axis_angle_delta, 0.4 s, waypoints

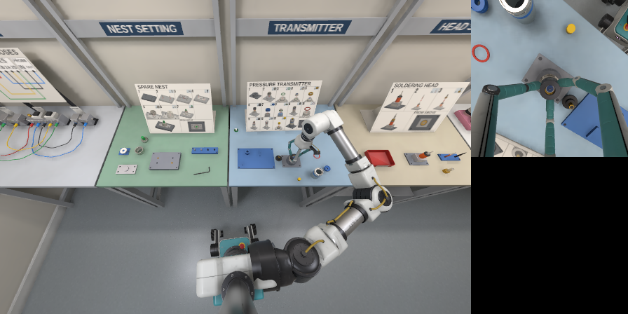R 520 -390 922, 1 0 -100, 3 100 0, 31, tips 0 -23 199, 24 9 199, -15 10 199. Base. Camera 132 -18 1774, 44 -5 -90, -11 -99 -1

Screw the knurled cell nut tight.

position: -0.2 0.1 -0.1; rotation: 0.01 0.05 -1.00 6.7; gripper: 1.7; thumb: 0.1 1.6 -0.5; index: -2.1 -1.4 -0.8; middle: 0.6 -0.8 -0.2
base: 0.0 0.0 0.0
